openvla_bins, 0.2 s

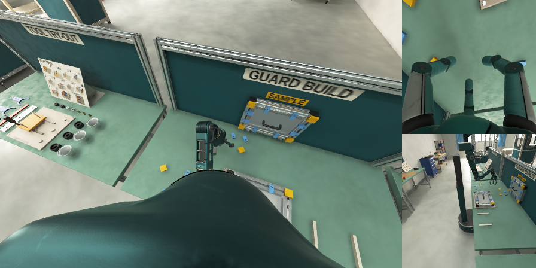R 79 76 797, -1 53 85, -91 34 -23, 58, tips 0 -37 152, 33 19 152, -32 19 153. Base. Camera 842, 0 -53 -85

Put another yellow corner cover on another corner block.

173 124 136 127 134 137 101 128 128 128 128 128 128 128 128 128 128 128 128
